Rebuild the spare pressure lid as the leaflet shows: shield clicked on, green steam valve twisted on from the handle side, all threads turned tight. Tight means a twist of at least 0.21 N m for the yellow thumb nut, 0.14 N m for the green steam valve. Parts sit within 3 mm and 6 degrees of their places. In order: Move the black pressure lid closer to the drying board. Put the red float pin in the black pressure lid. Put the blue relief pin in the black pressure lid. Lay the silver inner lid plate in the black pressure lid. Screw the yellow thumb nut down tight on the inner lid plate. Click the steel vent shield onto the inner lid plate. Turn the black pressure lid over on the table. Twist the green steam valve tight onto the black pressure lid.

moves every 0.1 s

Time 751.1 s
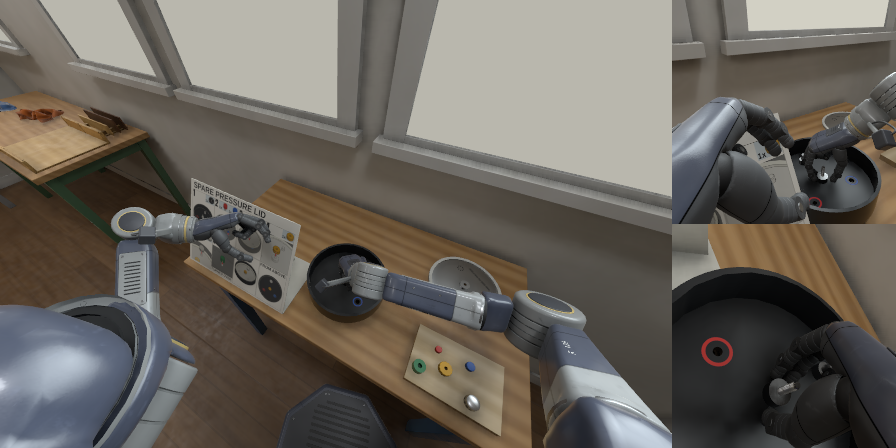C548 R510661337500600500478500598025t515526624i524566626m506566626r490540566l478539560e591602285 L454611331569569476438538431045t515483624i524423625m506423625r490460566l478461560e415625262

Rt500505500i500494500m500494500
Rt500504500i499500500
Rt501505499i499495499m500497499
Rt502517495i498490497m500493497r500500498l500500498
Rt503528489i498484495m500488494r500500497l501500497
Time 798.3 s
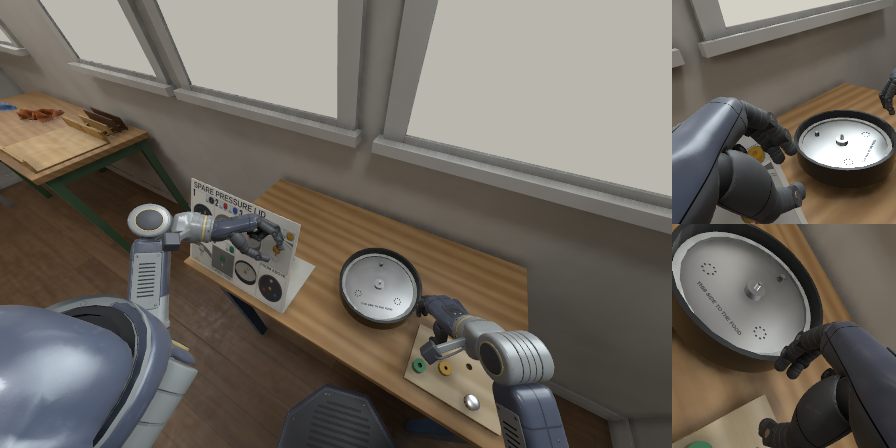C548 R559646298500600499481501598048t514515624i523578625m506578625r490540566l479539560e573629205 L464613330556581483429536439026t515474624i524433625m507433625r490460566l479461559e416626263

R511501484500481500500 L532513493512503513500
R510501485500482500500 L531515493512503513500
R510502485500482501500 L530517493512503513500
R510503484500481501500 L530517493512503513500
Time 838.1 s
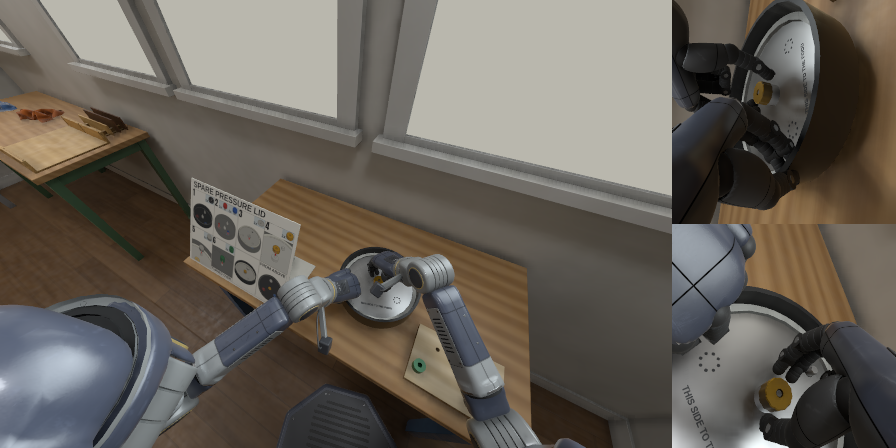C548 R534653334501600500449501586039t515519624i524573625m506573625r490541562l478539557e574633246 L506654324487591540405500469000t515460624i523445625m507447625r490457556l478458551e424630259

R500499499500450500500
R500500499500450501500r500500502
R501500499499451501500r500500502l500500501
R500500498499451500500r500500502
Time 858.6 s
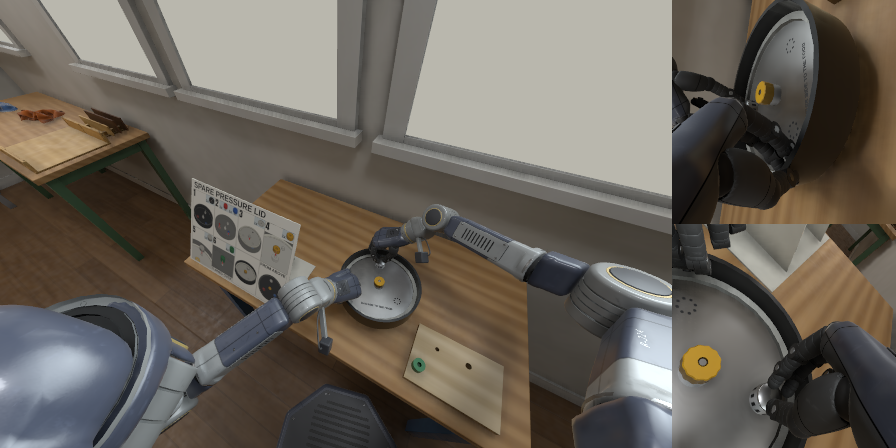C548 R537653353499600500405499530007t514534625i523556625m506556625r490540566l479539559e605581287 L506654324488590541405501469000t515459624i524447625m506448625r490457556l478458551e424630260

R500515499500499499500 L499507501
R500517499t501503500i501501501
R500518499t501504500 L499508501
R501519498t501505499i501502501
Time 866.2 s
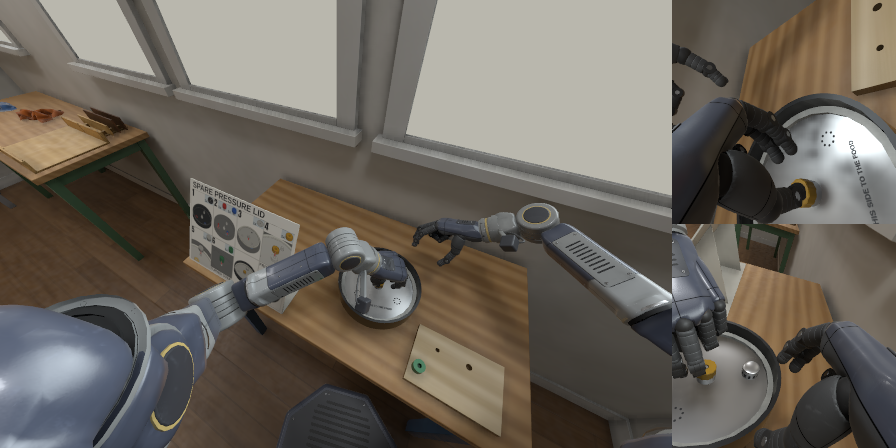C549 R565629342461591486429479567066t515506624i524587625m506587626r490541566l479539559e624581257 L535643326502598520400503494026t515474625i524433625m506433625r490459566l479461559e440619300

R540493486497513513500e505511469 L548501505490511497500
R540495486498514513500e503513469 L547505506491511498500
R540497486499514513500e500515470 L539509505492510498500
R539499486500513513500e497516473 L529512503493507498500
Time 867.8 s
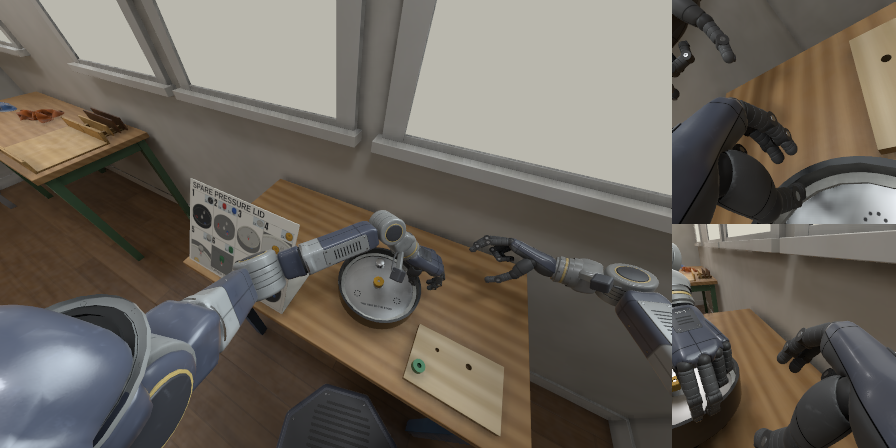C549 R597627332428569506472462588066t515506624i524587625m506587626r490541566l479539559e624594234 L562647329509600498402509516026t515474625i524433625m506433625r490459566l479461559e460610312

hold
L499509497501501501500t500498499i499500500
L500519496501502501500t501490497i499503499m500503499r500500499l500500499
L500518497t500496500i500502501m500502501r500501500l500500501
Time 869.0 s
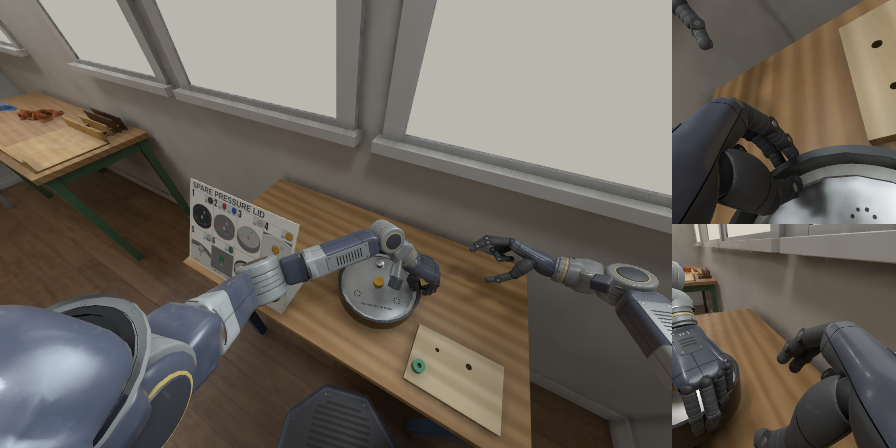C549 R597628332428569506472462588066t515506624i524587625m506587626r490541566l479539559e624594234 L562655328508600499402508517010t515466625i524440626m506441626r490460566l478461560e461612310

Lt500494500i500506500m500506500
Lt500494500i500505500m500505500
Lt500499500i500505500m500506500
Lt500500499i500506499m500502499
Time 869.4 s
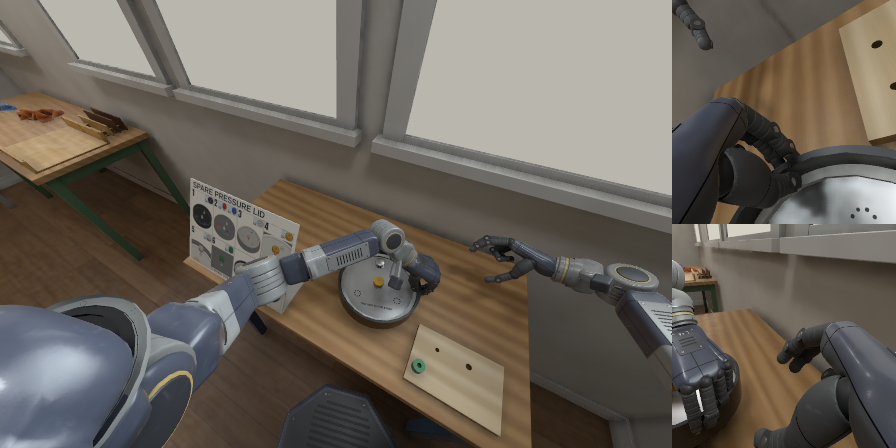C549 R597628332428569506472462588066t515506624i524587625m506587626r490541566l479539559e624594234 L562655328508600499402508517002t515463625i524446626m506446626r490460566l478461560e461612310

Lt501485495i499505498m499506497r500500499l501500499
Lt504469486i497512494m499513492r500500497l501500497
L498495499500500497500t507456474i495520489m498520487
L499489499499500494500t507455470i494522487m497522485r500500497
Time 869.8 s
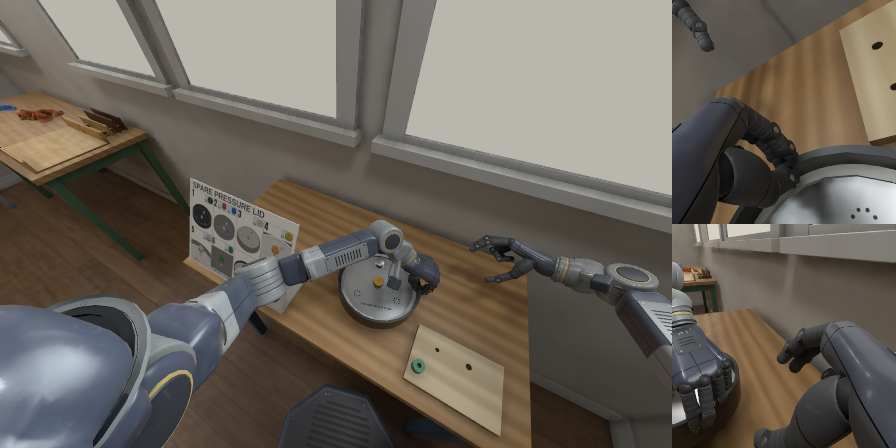C549 R597628332428569506472463588066t515506624i524587625m506587626r490541566l479539559e624594234 L562655328509600499402509518000t515459624i523447625m508447625r490460564l479461557e460613309

L500482500498499491500t507455470i494523487m496523485r500500497l501500498
L500476501498499488500m497523484l501500498
L500471501498499485500r500500497l500500498
L500469501497499483500r500500497l500500498
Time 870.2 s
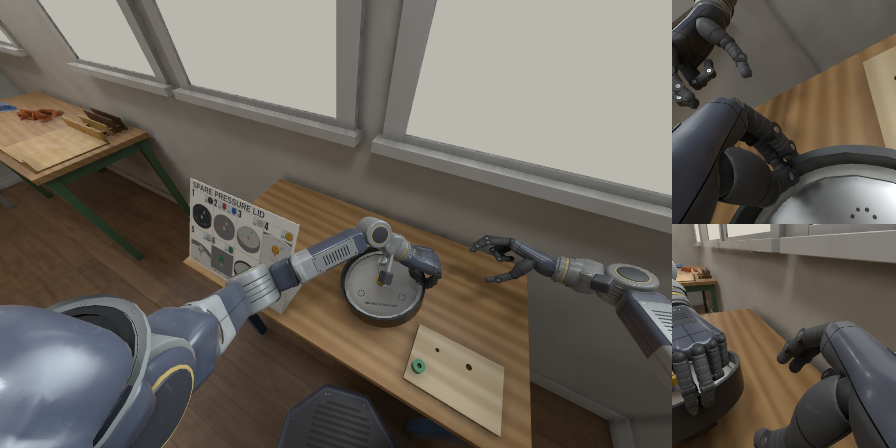C549 R597627332428569506472463588066t515506624i524587625m506587626r490541566l479539559e624594233 L563644328530595496406530515000t515458624i524448625m506448625r490460560l479461555e456616306

L500470501497499481500e490509489
L500472501497498481500i494522488r500499497l500499498e492510488
L500474502497498482500
R498499499499500501500 L501476501497499482500
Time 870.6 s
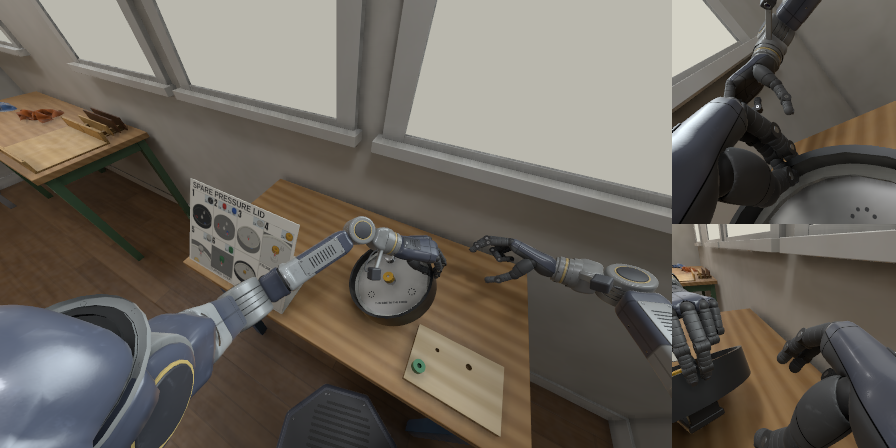C549 R597628332427568506472463588066t515506624i524587625m506587626r490541566l479539559e624594234 L565632329555583493418556511000t515458624i523448625m506448625r490460557l479460553e452621300

R498499498496501507500 L501478501497499481500r500499499l500499498
R498500496494502513500e492515505 L501480501497499481500
R498502495492503516500e489521505 L500482500497499482500
R497504495492502517500e488521506 L500482499497500482500m498522485r499499499
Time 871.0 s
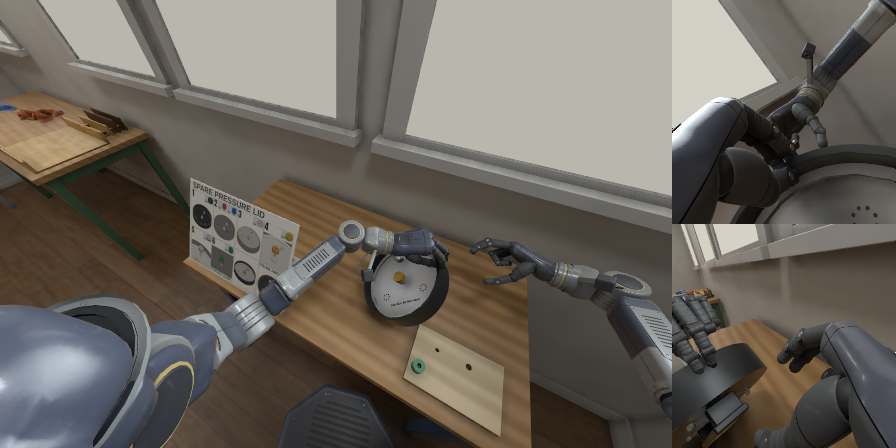C549 R596628331417556503481467592066t515506624i524587625m506587626r490541566l479539559e621599234 L567625330574566491434575508000t515458624i523448625m506448625r490459557l478459551e453626293

R496505495492502517500e489518506 L501481498497500481500
R496505496492502517500e488517505 L501481499497500481500
R495505496492502517500e487517505 L501483498498500481500
R494506496491502516500e488515504 L501485498498500481500
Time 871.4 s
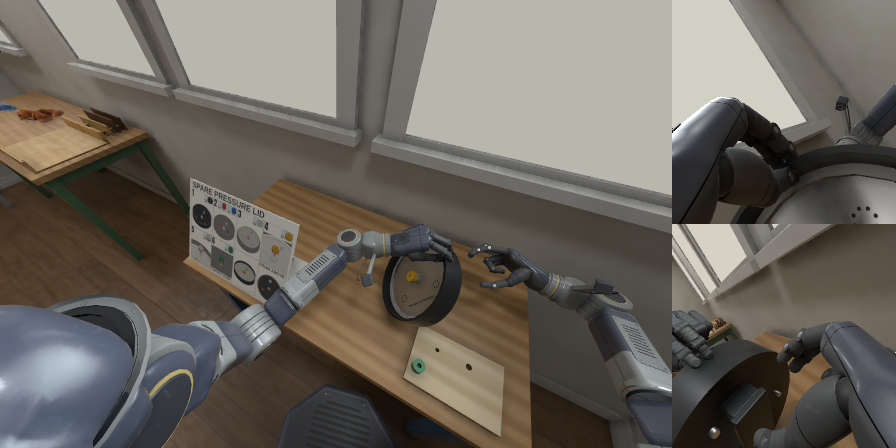C549 R594630329404529500492477597066t515506624i524587625m506587626r490541566l479539559e615607236 L568616330591539489461592505000t515459624i523448625m506448625r490458556l478459551e457629287

R494505496491502516500e486516503 L501488498497500481500
R494504496492503517500e486516502 L501491498497500482500
R493504496492503517500e488513501 L499496498499500489500
R493504496492502516500e486513501 L495499499500500495500
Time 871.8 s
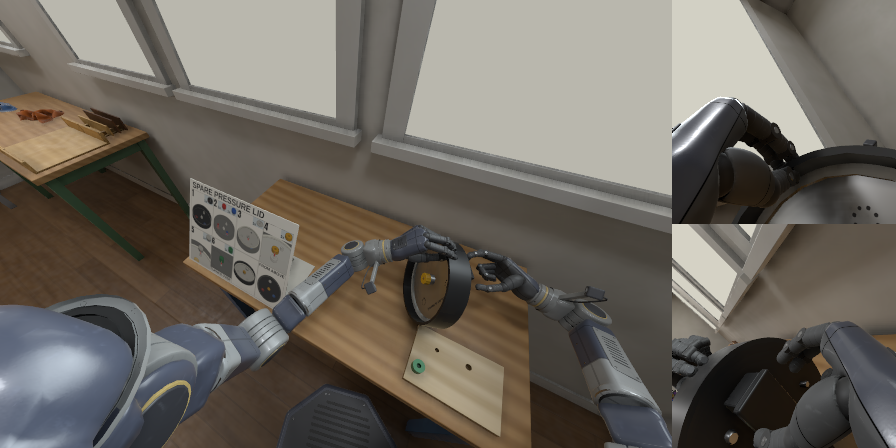C549 R592631328400504501501489599066t515506624i524587625m506587626r490541566l479539559e609614236 L569614329597520488481598502000t515459624i523448625m506448625r490458556l478459551e461629285

R492502497492502516500e484515501 L481500501499501492500
R491501498492502515500 L469501503498500487500
R494501499495501509500 L477500503498500490500
R497500499499500503500 L492499500
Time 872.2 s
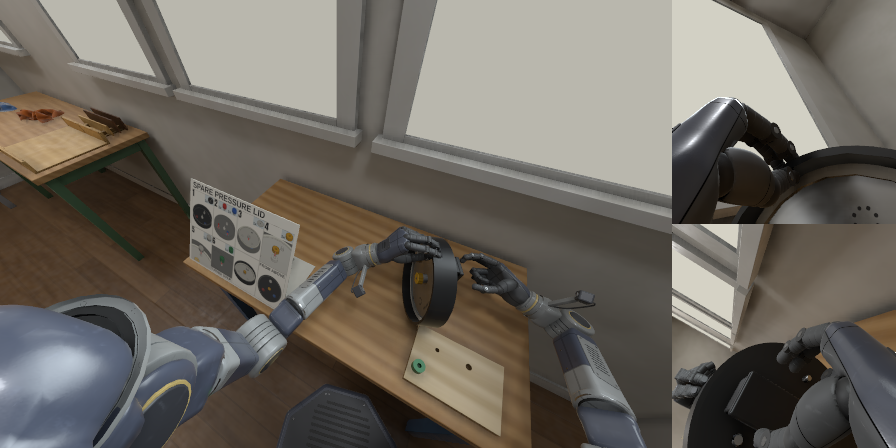C549 R590632328401486504504499600066t515506624i524587625m506587626r490541566l479539559e604619235 L561614331599506488494600500000t515459624i523448625m506448625r490458556l478459551e461631282

L499498499
hold
R497498499
R488495500499499498500
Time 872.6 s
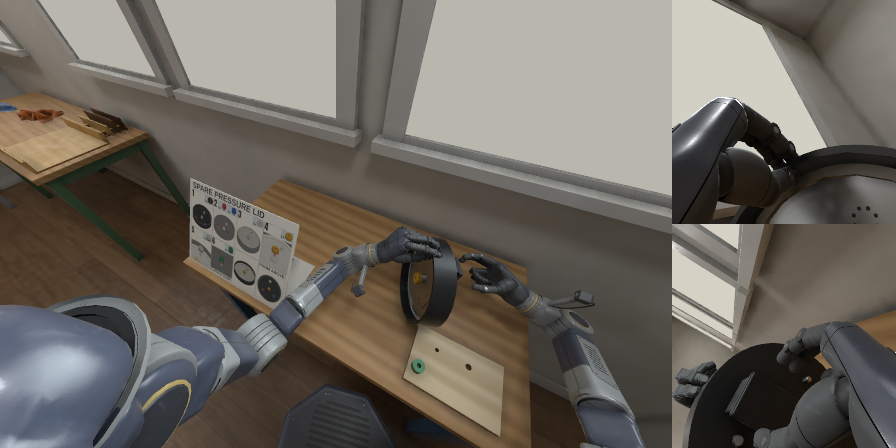C549 R590632328401486504504499600066t515506624i524587625m506587626r490541566l479539559e604619235 L561614331599506488494600500000t515459624i523448625m506448625r490458556l478459551e460631283

R479492501497498497500 Lt507455469i495521488m498521486r500499500l500499500
R478493501498498498500
R480496500
R486498499
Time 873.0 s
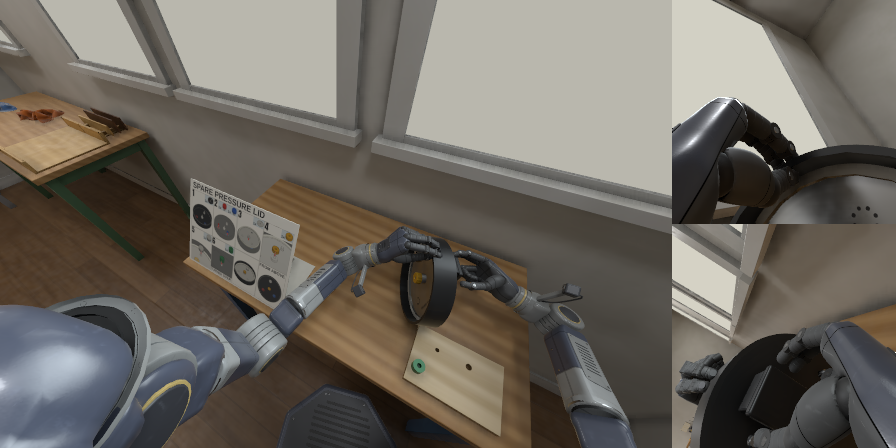C549 R582629329401489501501501600066t515506624i524587625m506587626r490541566l479539559e602621232 L561614331599506488494600500000t515459624i523448625m506448625r490457556l478458551e461630283

R491499499
R495499499
hold
hold
Rt500509500i500491500m501492500
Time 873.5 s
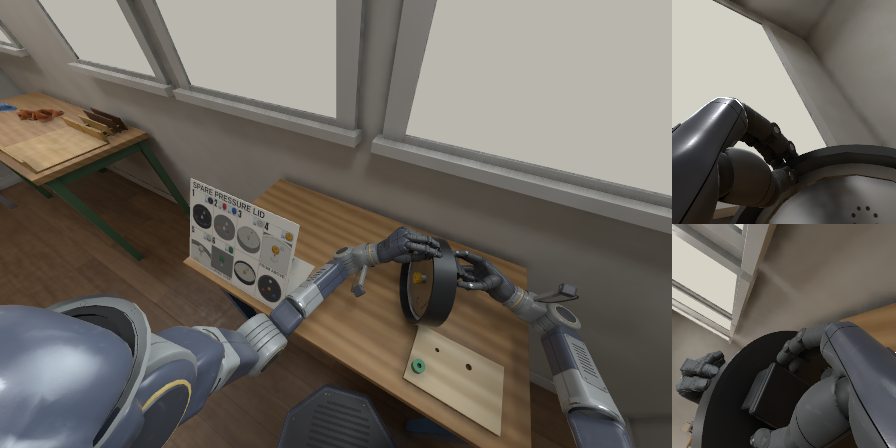C549 R580629329401489501501501600066t515506624i524587625m506587626r490541566l479539559e600622232 L561614331599506488494600500000t515459624i523448625m506448625r490457556l478458551e461630283

Rt500513500i500488500m501488500
Rt500512500i500488500m500488500
Rt500499500i500501500m500500499
Rt501512498i499496499m499496498r500500499l500500499
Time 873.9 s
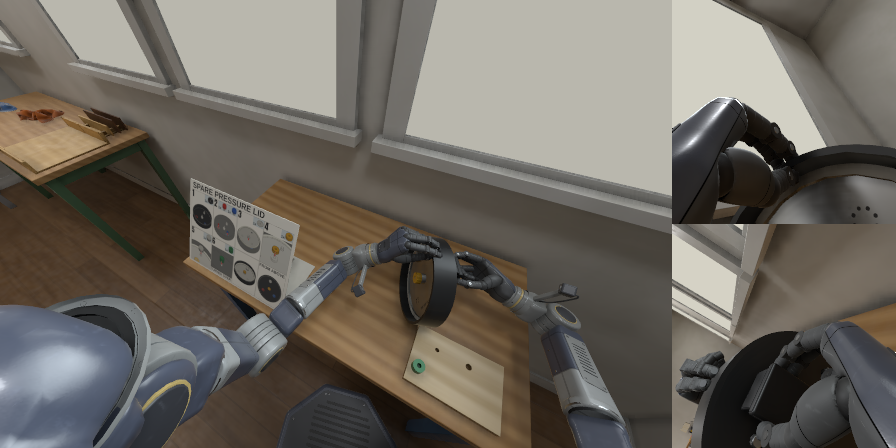C549 R580629329401489501501501600051t515512625i524579626m506579626r490541566l479539559e601622231 L561614331599506488494600500000t515458624i523448625m506448625r490457556l478458551e461630283

Rt502527494i499489498m500490496r500500497l500500497
Rt503536491i498483497m499484496l501500497
Rt503533492r500500497
Rt503535490i498480496m499481495r499500497l501501498
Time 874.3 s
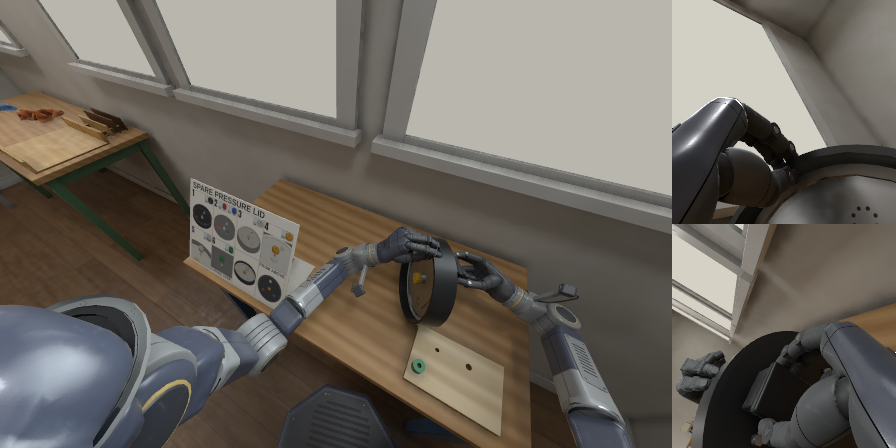C549 R580629329401489501501501600048t515516624i523579625m506579625r491541563l479539556e601622232 L561614331599506488494600500000t515458624i523448625m506448625r490457556l478458551e461630283

Rl500501498
Rr500500497l500500498
Rr500501497l500500498
hold
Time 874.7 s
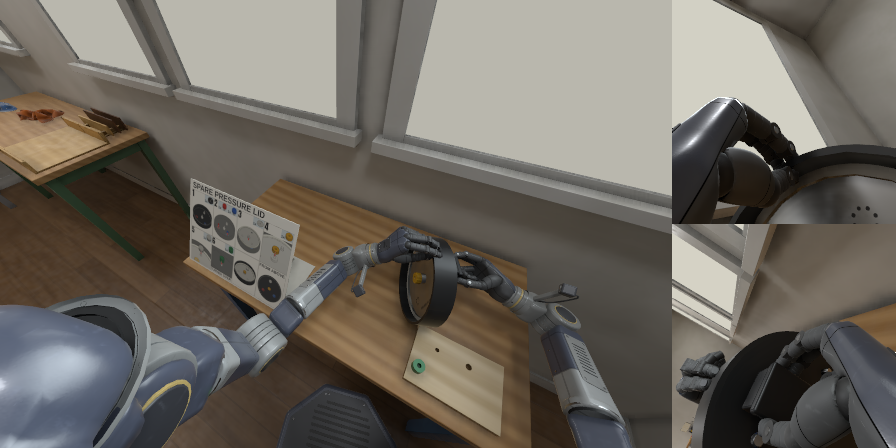C549 R580629329401489501501501600048t515516624i523579625m506579625r490541560l479540554e601622232 L561614331599506488494600500000t515458624i523448625m506448625r490457556l478458551e461630283

Rr500501497l500501498 L498499499t502474488i497511495m499511494
L498499499499500500500t500501500i500501500m500501500
L499499499498500500500t500502500i500499500m500499500
Rt503535490r500501499l500501499 L499499498497500500500t500502500i501497500m500497500
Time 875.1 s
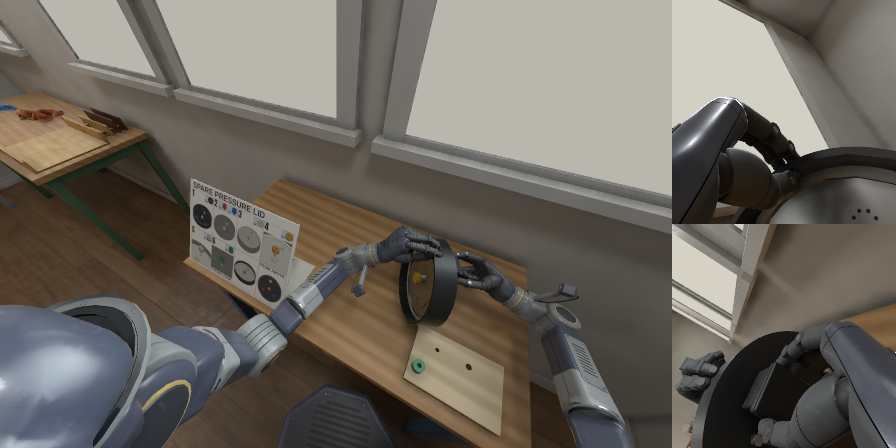C549 R580629329401489502501501600048t515516624i523579625m506579625r490541557l478541552e601622232 L561614331599506488494600499000t515461624i523447625m506447625r490457556l478458551e461631283

L492500499t500502499i500496499m500496499
L481499501499500500500t500507499i500492500m500492500r500501502l500501501
L476492497498500502500t500515499i500485500m500486500r500501504l501502505
L478480487495500505500t500513501i500488501l500501503
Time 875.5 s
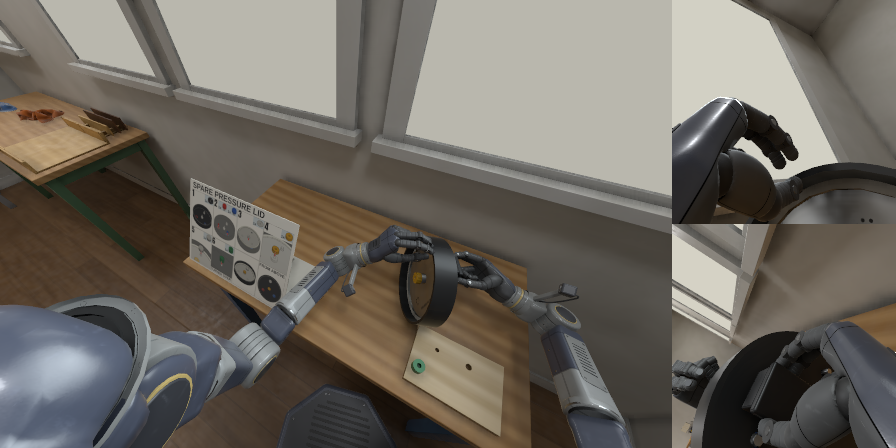C549 R580629329401489501501501600048t515516624i523579625m506579625r490542557l478542551e601622232 L554612330599508487491599494020t515471624i523436625m506436625r490458559l478459553e457632278

R491496499500500495500 L480468479492500507500t500508501r500501507l501502505
R480492500499500488500e504497490 L478459476490499509500r500501505l500500503
R471489501498500484500e507494487 L473454480490499510500r500501505
R468487502498500482500 L467454488489499509500l500500502
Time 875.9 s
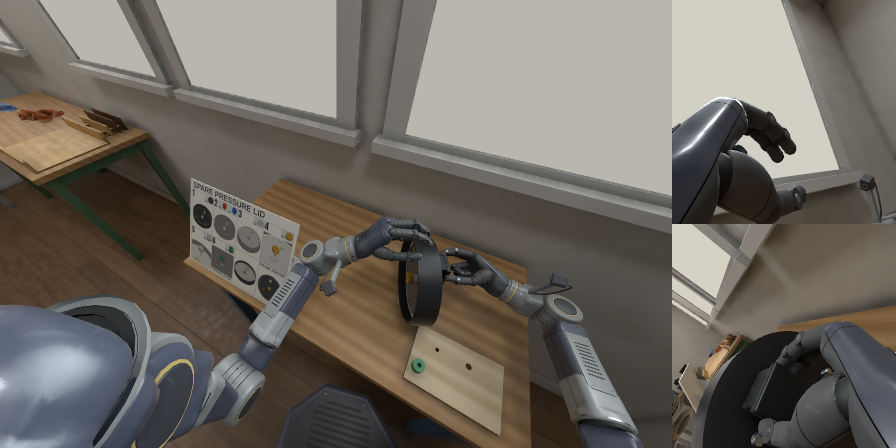C548 R573627329400504502502502600048t515516624i523579625m506579625r490542557l478542551e602620228 L546597322597518487479596482030t515476625i523431625m506431625r490460564l478460557e452636265

R467487503498500482500 L464458500489499509500
R466489504498500482500 L461464513489500510500
R466492504498500482500 L460472524488500510500l501500501
R465495504497500482500e523479507 L461480533488500510500e486491539
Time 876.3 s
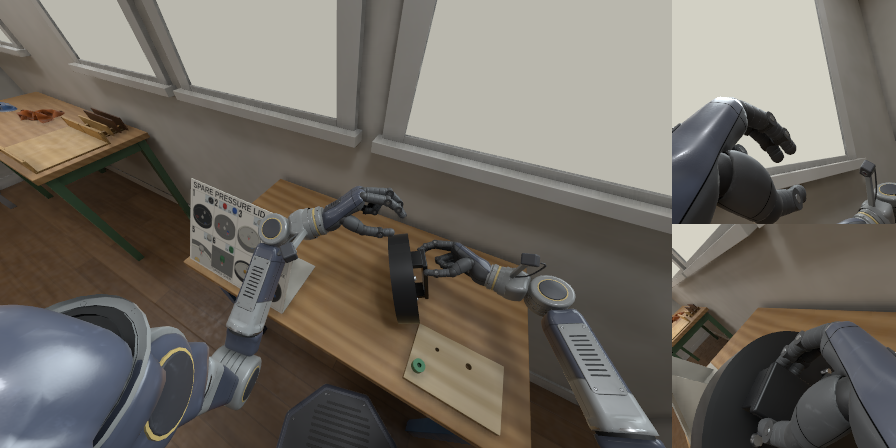C548 R559624331405531501503504600048t515516624i523579625m506579625r490542557l478542551e607616227 L529582327594530485466587465030t515476625i523431625m506431625r490460566l478460558e450635270

R465497503497500481500t501535490m500482495r499501499 L466487535490500509500
R466500502498500481500 L473493533491500508500l500501501
R467502502498500482500 L482496524493500506500
R468505502498500482500 L492498510
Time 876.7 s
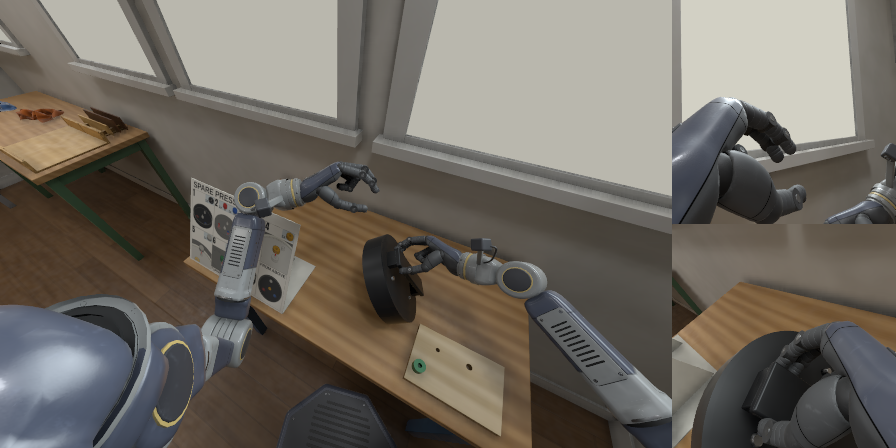C549 R542624332420559499504507600048t515516624i523579625m506579625r490543556l478542551e619604235 L517578341590539480456577453030t515476625i523431625m506431625r490460566l478461560e444630284

R468507502498500482500
R469509503498500482500
R470512504498501482500
R471513504498501482500e485496549
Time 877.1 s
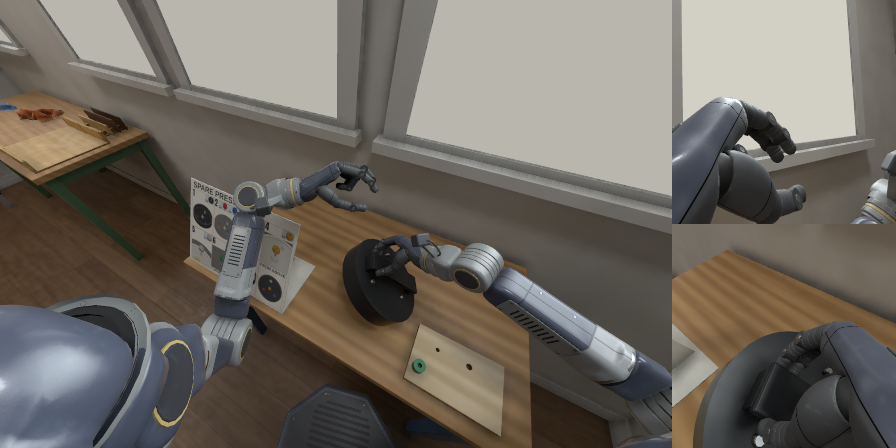C548 R528629333438579497506508600048t515516624i523579625m506579625r490543556l478542551e619597254 L517578341590539480456577453030t515476625i523431625m506431625r490460566l478461560e444629284

R472515504498501481500e480495551
R473516504498501481500e475495550
R473516503498501482500e470495548
R474516502499500482500e466494545
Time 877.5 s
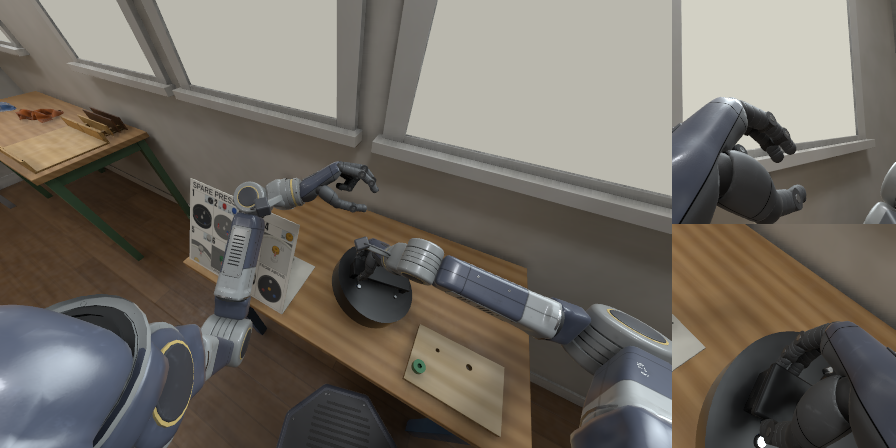C549 R518637334460592495509509599048t513516624i523578625m506579625r490543556l478542551e607595275 L517578341590539480456577453030t515476625i523431625m506431625r490460566l478461560e443629284

R475518502499500482500e463494541
R477520501499500483500e461494536
R480521501499500484500e461495530
R484519501499500485500e464497523
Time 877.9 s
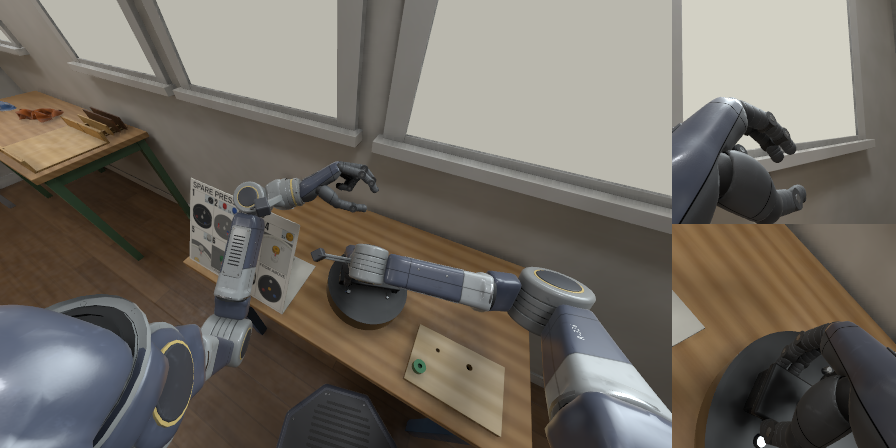C549 R510647335486599493511509599048t513516624i523578625m506579625r490543556l478542551e590593291 L517578340590539480456577453030t515476625i523431625m506431625r490460566l478461560e444629284

R489515500499500488500e471498516
R493510499499500492500e480499510
R496505499499500496500e489499505
Rt504535490e496499502
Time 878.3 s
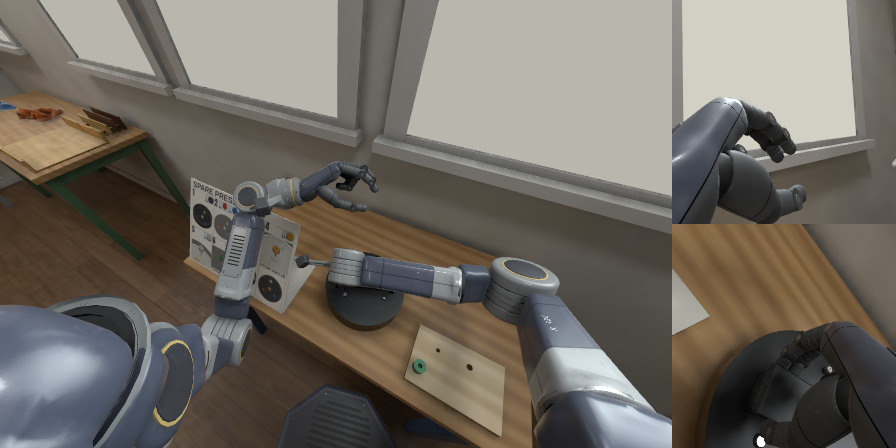C549 R506653336499600492512509599048t513516624i523578625m506579625r490543556l478542551e581593296 L517578340590539480456577453030t515476625i523431625m506431625r490460566l478461560e444629284

R501498498500499500500
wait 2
R500498499
hold
L502500498
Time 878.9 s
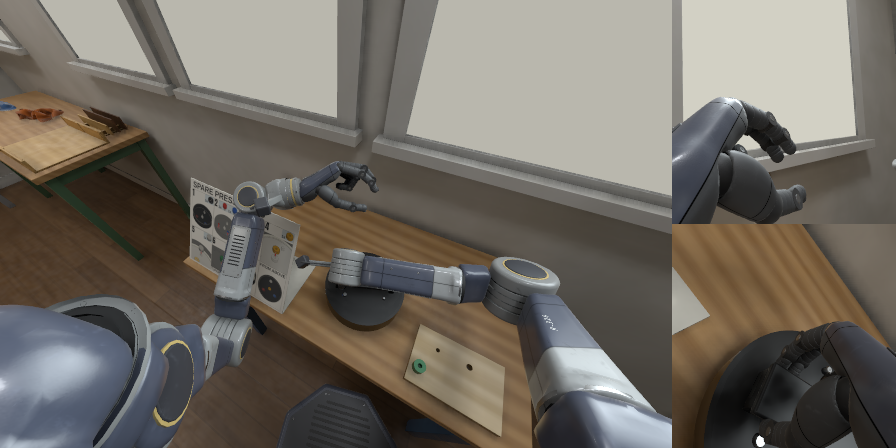C549 R506653336499600492512508599048t514516624i523578625m506579625r490543556l478542551e581593296 L517578340590539480456577453030t515476625i523431625m506431625r490460566l478461560e444629284

hold
hold
hold
R500500499500499500500t502519497i500490499m500491498
R500500499500498500500t501500500i500499500m500499500
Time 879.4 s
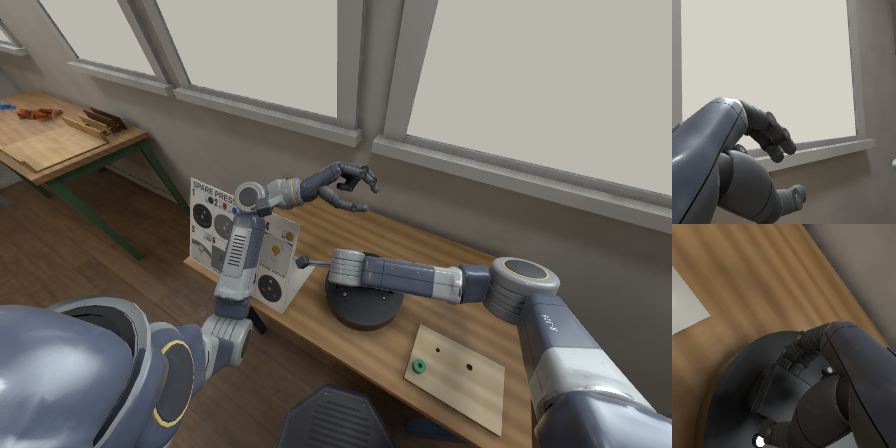C549 R506653336499600492511508599049t514515624i523579625m506579625r490543556l478542551e581593296 L517578340590539480456577453030t515476625i523431625m506431625r490460566l478461560e444630284

R500500499500497500500t500499500i500502500m500502500
R500499499499497500500t499498500i500503500m500503500
R502490499499498500500t499497500i500504500m500504500
R506482499500497500500t500492499i500507500m500507500r500499502l500499501
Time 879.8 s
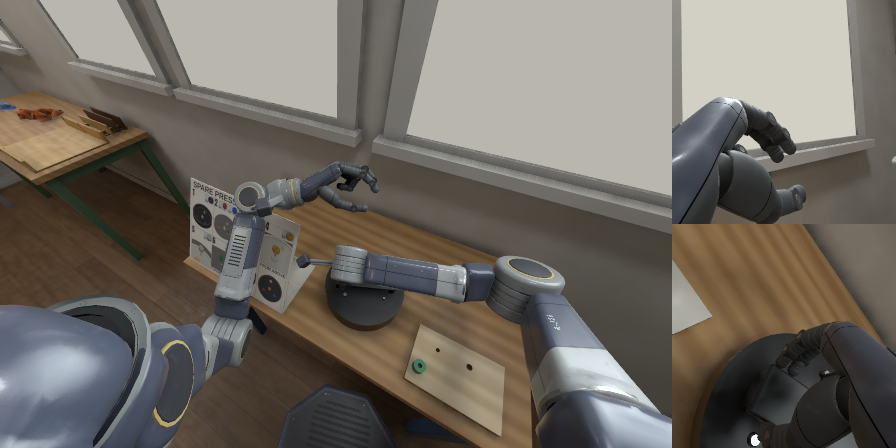C549 R507651336500600491507509599056t514511624i523582625m506582625r490543556l478542551e582592296 L517578341590539480456577453030t515476625i523431625m506431625r490460566l478461560e444629284

R517483499501491500500t501494500i500505500m500504500r500500504l501498505e524489494
R527490497501485500500t501497500i500502500m500502500r500499504l500499503e537489486 L501499498
R532494493501482500500r500498506l501498504e542489480
R533494488501482500500t500502500r500498505l501498503e542489476
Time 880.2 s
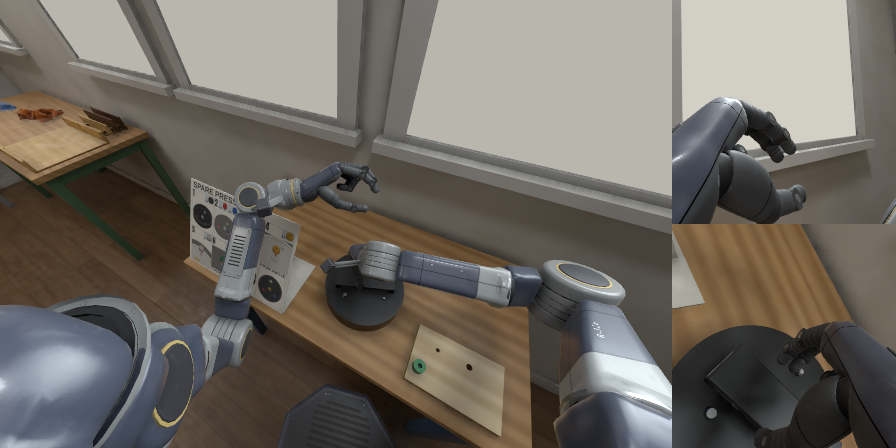C549 R518646334502600493484507598064t515507624i523586625m506586625r490541562l478540555e595587291 L517578340590539480456577453030t515476625i523431625m506431625r490460566l478461560e444630284

R531495484501482501500e540489472
R528496481501482501500l500500502e538487470
R526497479501482500500r500500502e535485469
R526497478501482500500l500500501e532482468
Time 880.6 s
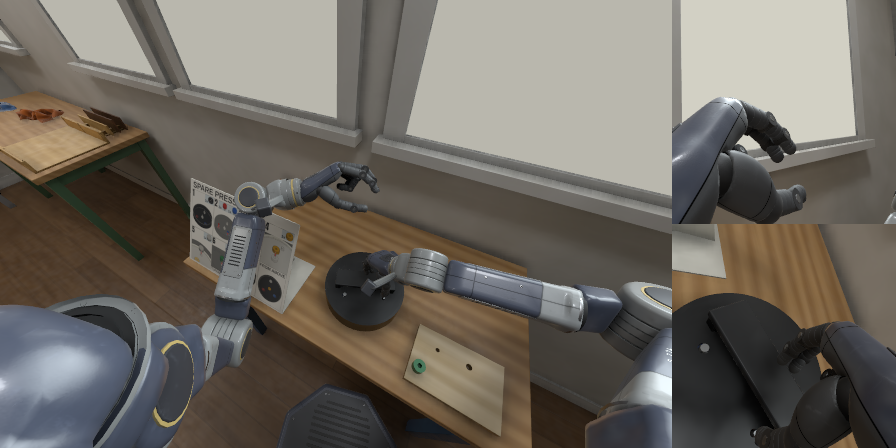C549 R531645326502600496457505590063t515508624i523586625m506586625r490540565l478539558e612582278 L517578340590539480456577453030t515476625i523431625m506431625r490460566l478461560e444630284

R525498477501482501500l501500502e528479468
R524499475501482501500e524476469
R523499474501482501500e520472471
R521500473501482501500e515468475
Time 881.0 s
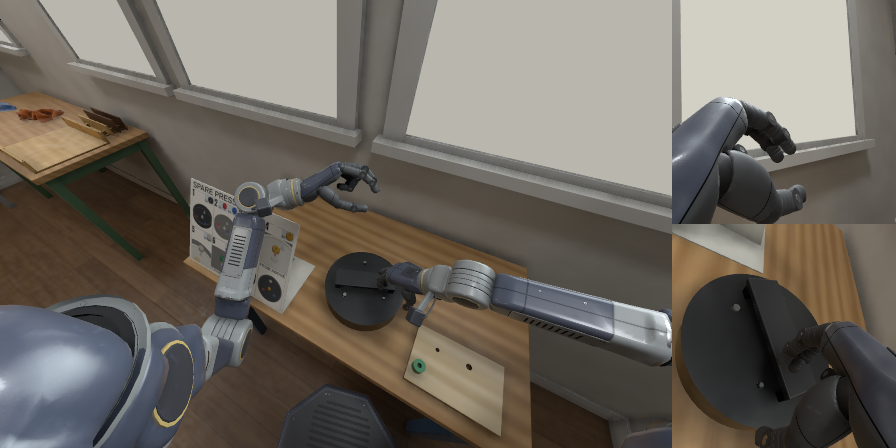C549 R542644316502600498434502575063t515508624i523586625m506586625r490540566l479539560e624571264 L517578341590539480456577453030t515476625i523431625m506431625r490460566l478461560e443630284

R520501472500482500500
R519502471500481500500
R517503471501482501500
R517504471501483501500e506489475
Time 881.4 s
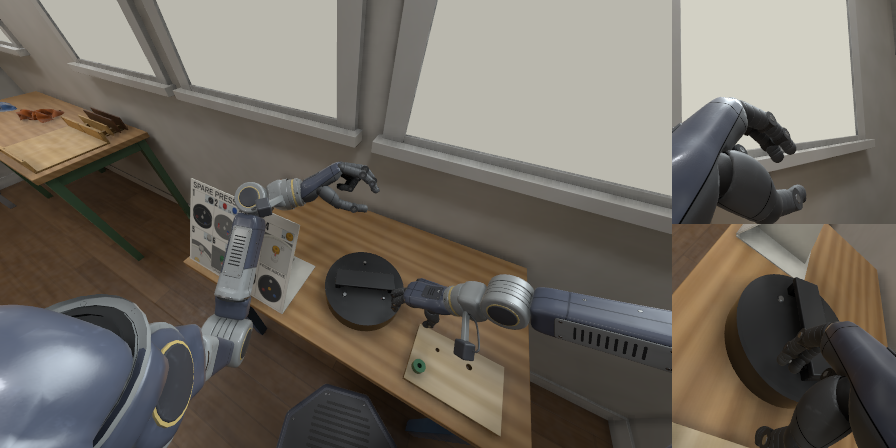C549 R549646305501600499418501557063t515508624i523586625m506586625r490540566l479539560e628555256 L517578341590539480456577453030t515476625i523431625m506431625r490460566l478461560e444630284

R515505469500483501500e511514460
R512507465500483501500e508521459
R507513460501489501500e505514464
R503519459
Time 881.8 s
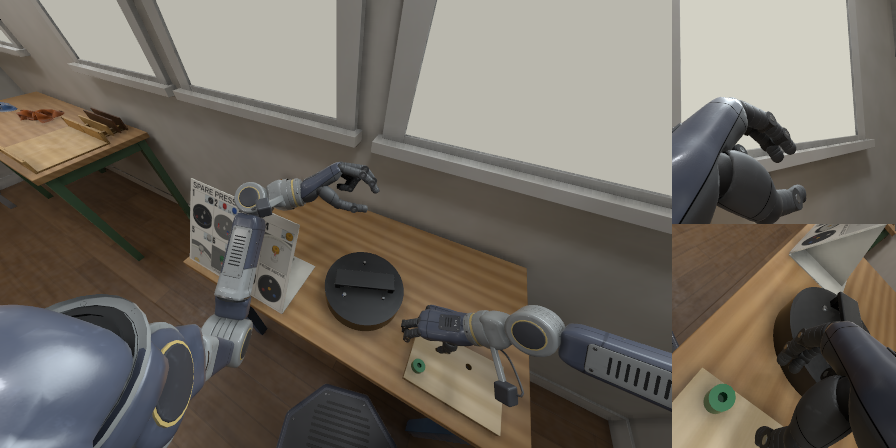C548 R555650290500600500408499539063t515508624i523586625m506586625r490540566l479539560e631561238 L517578341590539480456577453030t515476625i523431625m506431625r490460566l478461560e443630284

R498521469
R494520481e500514494
R495512492e499512500
R498503498e500504500
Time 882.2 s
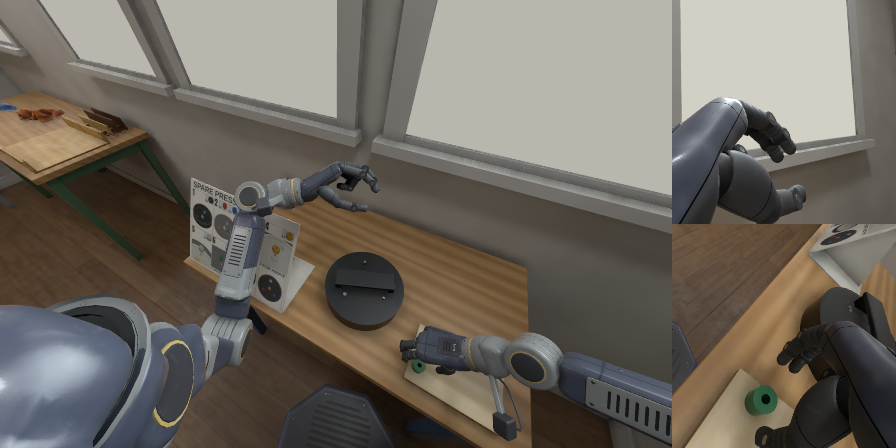C548 R554657281499600501408499538063t515508624i523586625m506586625r490540566l479539560e632565233 L517578341590539480456577453030t515476625i523431625m506431625r490460566l478461560e444629285

Re500501500
hold
R499501499t500505500i500496500m500496500
R499510499499500499500t500512500i500488500m500488500
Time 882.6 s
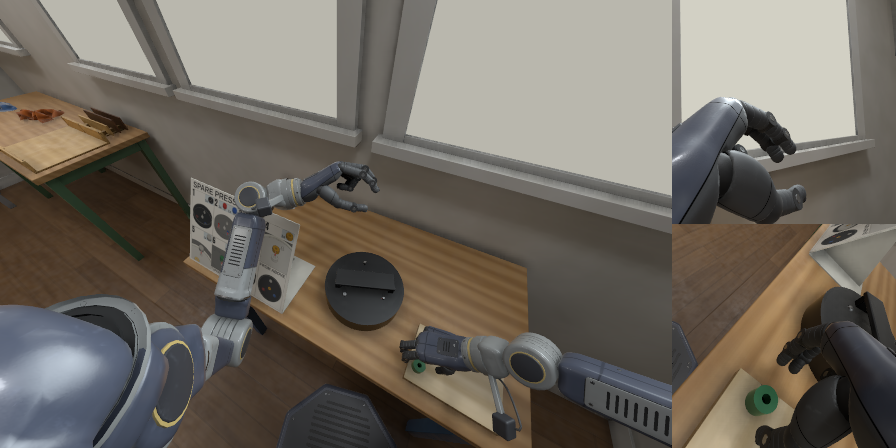C548 R554658281500600500408500538059t515510624i523584625m506584625r490540566l479539560e631566233 L517578341590539480456577453030t515476625i523431625m506431625r490460566l478461560e444630285

R499519499t501510500i500496500m500496500r500500499l500501499e498521499
R499517499t500502500i500498500m500498500r501500500l500501500e497523493
R499511499t500503500i500496500m500496500e497516495
R500506499t500508499i500493500m500493499r500500499l500500499e499508497
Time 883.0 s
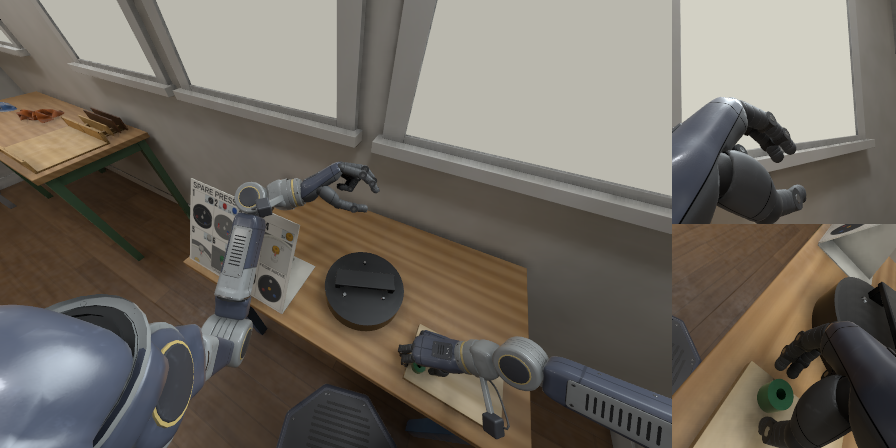C548 R554665281500600499408500538047t515517624i523579625m506579625r491540566l479539560e630574232 L517578341590539480456577453030t515476625i523431625m506431625r490460566l478461560e443630284

Rt502522495i499487498m500487497r499500497l500500497
Rt500501500i500499500m500499500r499500500l500499500
Rm500502501l500500501
Rt499489503r500500502
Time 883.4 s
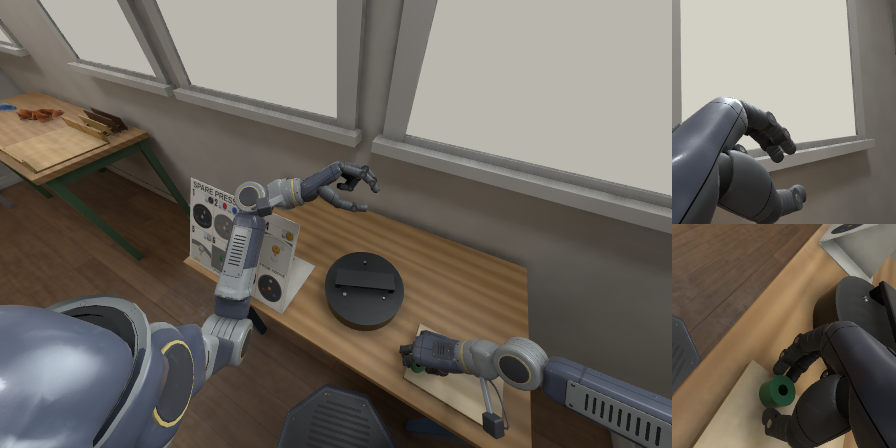C548 R554665281500600499408500538033t515525623i523572625m506572625r490540565l478539559e630574231 L517578341590539480456577453030t515476625i523431625m506431625r490460566l478461560e444629285

Rt500495501
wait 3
Rt500505500i500496500m500496500 Lt500504500i500496500m500496500
Rt500506500i500489500m500490500 Lt500508500i500492500m500492500
Rt500506500m500493500 Lm500492500
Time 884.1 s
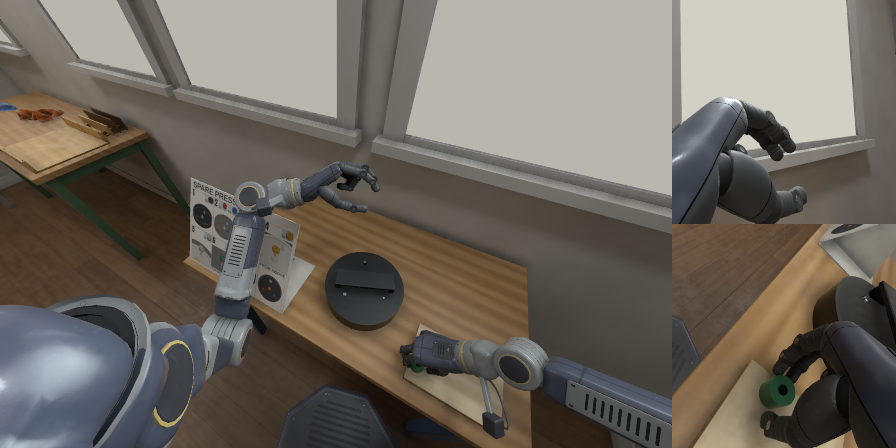C548 R554665281500600500408500538032t515523625i523570626m506570625r490540566l478539559e630574231 L517578341590539480456577453036t515479625i523428625m506428625r490460566l478461560e443629285

R500500499t500505500i500495500m500495500
Rt500504500i500498500m500497500
Rt500503499i500498499m500498499
Rt501507498i500495498m500496498r500500498l501500498
